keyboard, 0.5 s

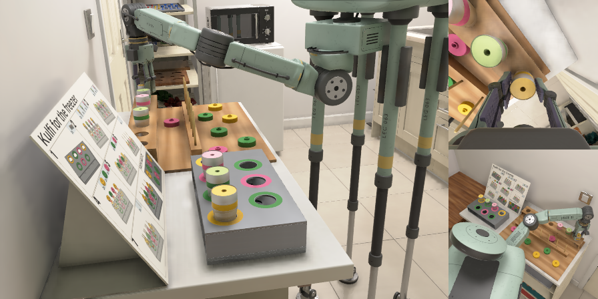R -297 331 1435, 0 100 0, -85 1 52, 44. Base. Camera 1296, -2 37 93, 100 4 0

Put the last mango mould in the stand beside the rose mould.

> r18 x7
